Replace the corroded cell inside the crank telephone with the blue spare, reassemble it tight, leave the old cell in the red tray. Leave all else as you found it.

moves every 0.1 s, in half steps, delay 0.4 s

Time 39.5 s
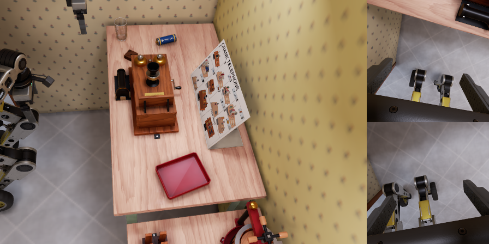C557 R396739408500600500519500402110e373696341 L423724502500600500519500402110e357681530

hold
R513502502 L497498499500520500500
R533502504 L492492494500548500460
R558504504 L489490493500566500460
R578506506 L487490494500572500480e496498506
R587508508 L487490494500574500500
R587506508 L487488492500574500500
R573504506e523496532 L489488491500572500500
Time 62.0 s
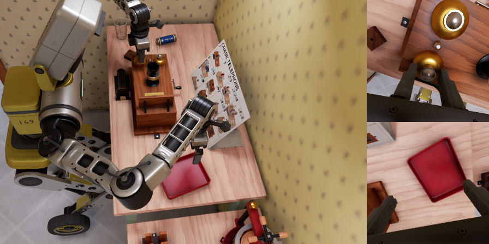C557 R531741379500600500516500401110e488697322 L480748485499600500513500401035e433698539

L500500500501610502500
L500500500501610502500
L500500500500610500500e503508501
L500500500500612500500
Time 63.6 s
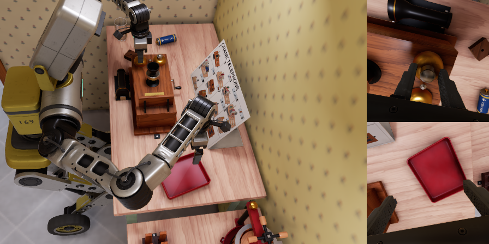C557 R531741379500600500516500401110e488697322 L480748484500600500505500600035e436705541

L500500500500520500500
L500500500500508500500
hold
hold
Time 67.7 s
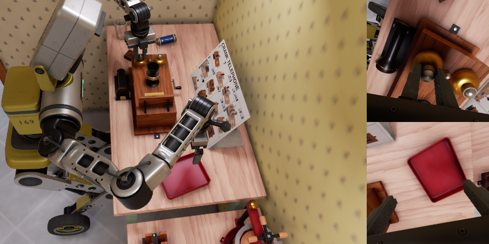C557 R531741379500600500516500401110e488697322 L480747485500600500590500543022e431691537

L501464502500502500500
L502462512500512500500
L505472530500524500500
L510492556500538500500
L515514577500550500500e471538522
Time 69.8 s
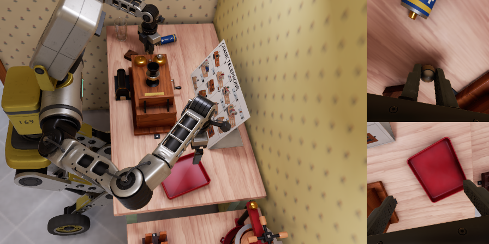C557 R531741379500600500516500401110e488697322 L486778525499600500565501424022e418715546

L500522500
L500520500
L500514500
L502506499
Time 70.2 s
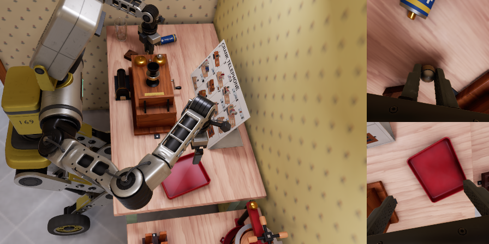C557 R531741379500600500516500401110e488697322 L486780525499600500564501423022e418715546

L500506500
hold
hold
L500502500
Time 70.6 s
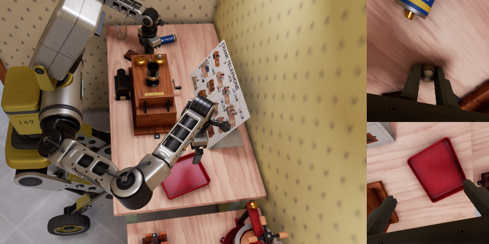C557 R531741379500600500516500401110e488696322 L486783524500600500564500423022e419715546

L500500500500498500515
hold
hold
hold
L498496501
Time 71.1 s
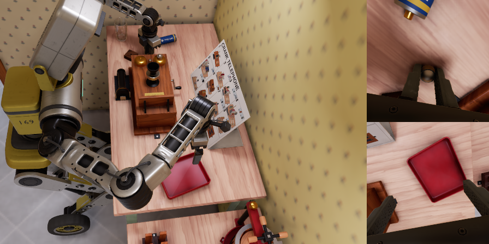C557 R531741379500600500516500401110e488697322 L486783524500600500565500424038e419715546

L498476501
L499450498500504500539
L501424496500516500500
L500408494500530500500
L498404486500536500500
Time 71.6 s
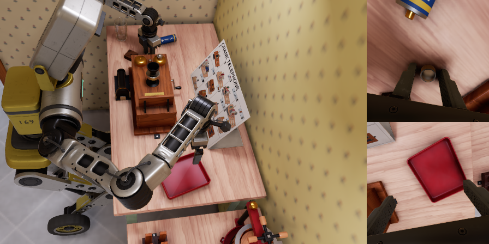C557 R531741379500600500516500401110e488697322 L486781525500600500565500424037e418715546

L495408478500538500500
L493420466500536500500
L494432456501534502500
L493444446501534502500
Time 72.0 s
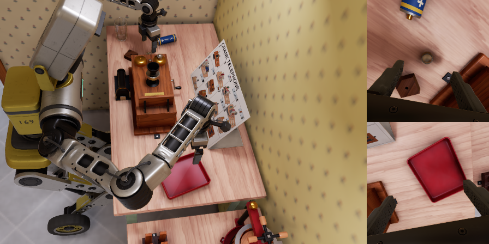C557 R531741379500600500516500401110e488697322 L486762523500600500549500413076e418713546

L490456436500534500500
L487472427500534500500
L486486416500534500500
L486500410498536501500e533468485
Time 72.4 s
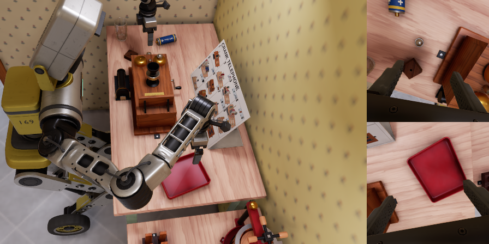C557 R531741379500600500516500401110e488697322 L485747514500600500524500403076e421707544

L484508413498536501500e534468483
L487508428500530500500
L492508450500520500500
L496504474498510501500
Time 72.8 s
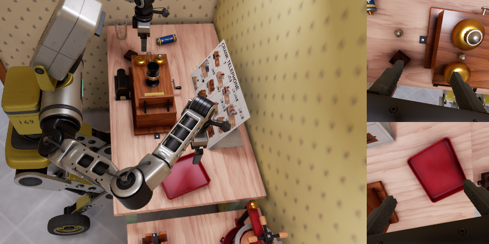C557 R531741379500600500516500401110e488696322 L482743496500600500498500400076e428701542

L498502492
hold
hold
L503510501
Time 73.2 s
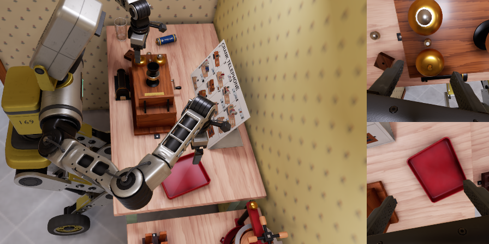C557 R531741379500600500516500401110e488696322 L480744484500600501482501402076e433697539

L503522503
L501530502
L500534500
L500532500
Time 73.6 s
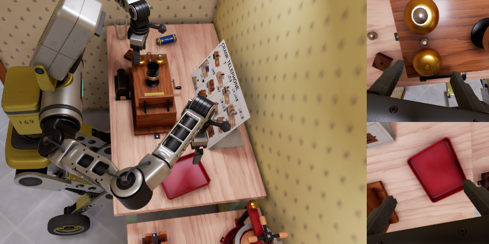C557 R531741379500600500516500401110e488696322 L480745484500600500482500402076e433698539

L500526500
L500518500
L500512500
L500506500
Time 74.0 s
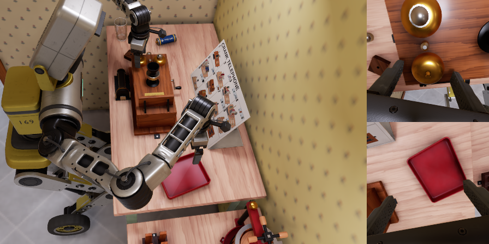C557 R531741379500600500516500401110e488696322 L480752485500600500482500402076e434701540

hold
L500500500500500500460
L500500500500500500460
L500500500500500500460
